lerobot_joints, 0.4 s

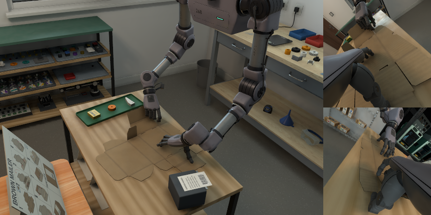R joints -24 11 79 -111 51 77, 239 -150 789, 5 12 -99, 42 90 13, 29, tips 15 16 109, 24 76 110, 5 43 74, -11 40 66, -27 37 59. L joints -5 5 67 -134 69 72, 313 113 775, 0 0 -100, -3 100 0, 96, tips 17 38 107, 29 -129 106, 5 -133 104, -19 -130 104, -44 -123 85. Torso joints 624. Base. Camera 1105 878 1742, -56 -63 -54, -77 64 4
{"right_j1.pos": -23.9, "right_j2.pos": 11.3, "right_j3.pos": 79.0, "right_j4.pos": -111.3, "right_j5.pos": 51.4, "right_j6.pos": 77.3, "right_grip.pos": 30, "right_thumb_x.pos": 15.3, "right_thumb_y.pos": 16.4, "right_thumb_z.pos": 108.7, "right_index_x.pos": 23.6, "right_index_y.pos": 76.5, "right_index_z.pos": 109.9, "right_middle_x.pos": 5.0, "right_middle_y.pos": 43.5, "right_middle_z.pos": 73.8, "right_ring_x.pos": -11.3, "right_ring_y.pos": 40.3, "right_ring_z.pos": 66.2, "right_little_x.pos": -27.0, "right_little_y.pos": 37.5, "right_little_z.pos": 59.2, "left_j1.pos": -4.6, "left_j2.pos": 4.8, "left_j3.pos": 67.3, "left_j4.pos": -134.4, "left_j5.pos": 68.6, "left_j6.pos": 72.4, "left_grip.pos": 100, "left_thumb_x.pos": 16.5, "left_thumb_y.pos": 37.7, "left_thumb_z.pos": 106.6, "left_index_x.pos": 28.7, "left_index_y.pos": -129.3, "left_index_z.pos": 106.3, "left_middle_x.pos": 5.0, "left_middle_y.pos": -133.2, "left_middle_z.pos": 104.3, "left_ring_x.pos": -18.6, "left_ring_y.pos": -129.6, "left_ring_z.pos": 104.2, "left_little_x.pos": -44.4, "left_little_y.pos": -122.8, "left_little_z.pos": 84.6, "t1.pos": 624.5, "forward.pos": 0.0, "left.pos": 0.0, "turn_left.pos": 0.0}

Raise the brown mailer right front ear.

{"right_j1.pos": -23.0, "right_j2.pos": 10.8, "right_j3.pos": 76.3, "right_j4.pos": -110.6, "right_j5.pos": 50.6, "right_j6.pos": 74.9, "right_grip.pos": 31, "right_thumb_x.pos": 15.6, "right_thumb_y.pos": 15.2, "right_thumb_z.pos": 108.5, "right_index_x.pos": 23.5, "right_index_y.pos": 77.1, "right_index_z.pos": 110.0, "right_middle_x.pos": 5.0, "right_middle_y.pos": 43.5, "right_middle_z.pos": 73.4, "right_ring_x.pos": -11.3, "right_ring_y.pos": 40.3, "right_ring_z.pos": 66.4, "right_little_x.pos": -26.9, "right_little_y.pos": 38.1, "right_little_z.pos": 59.2, "left_j1.pos": -4.1, "left_j2.pos": 4.7, "left_j3.pos": 64.8, "left_j4.pos": -134.1, "left_j5.pos": 67.2, "left_j6.pos": 71.2, "left_grip.pos": 100, "left_thumb_x.pos": 14.5, "left_thumb_y.pos": 20.2, "left_thumb_z.pos": 118.0, "left_index_x.pos": 28.8, "left_index_y.pos": -119.8, "left_index_z.pos": 112.1, "left_middle_x.pos": 5.0, "left_middle_y.pos": -126.3, "left_middle_z.pos": 109.2, "left_ring_x.pos": -18.7, "left_ring_y.pos": -129.6, "left_ring_z.pos": 104.2, "left_little_x.pos": -44.6, "left_little_y.pos": -123.4, "left_little_z.pos": 85.1, "t1.pos": 623.0, "forward.pos": 0.1, "left.pos": 0.0, "turn_left.pos": 0.0}
